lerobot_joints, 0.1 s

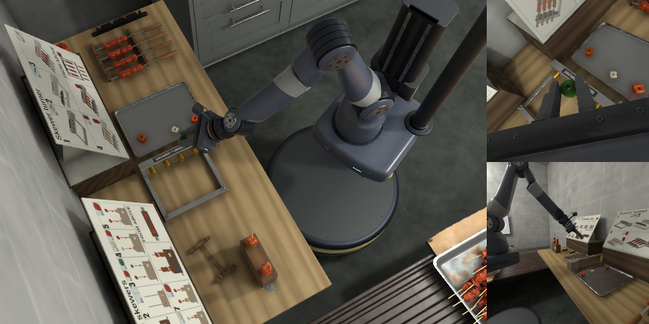R joints 34 34 101 90 -19 108, 472 -361 210, 38 -64 -67, -86 -51 0, 23. Torso joints 525. Base. Camera 904 178 1621, -31 -23 -92, -62 78 2
{"j1.pos": 33.7, "j2.pos": 33.8, "j3.pos": 101.3, "j4.pos": 89.9, "j5.pos": -18.8, "j6.pos": 108.0, "grip.pos": 21, "t1.pos": 525.2, "forward.pos": 0.0, "left.pos": 0.0, "turn_left.pos": 0.0}

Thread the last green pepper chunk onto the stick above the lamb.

{"j1.pos": 28.7, "j2.pos": 29.1, "j3.pos": 105.5, "j4.pos": 92.6, "j5.pos": -18.5, "j6.pos": 105.4, "grip.pos": 16, "t1.pos": 525.2, "forward.pos": 0.0, "left.pos": -0.1, "turn_left.pos": 0.0}
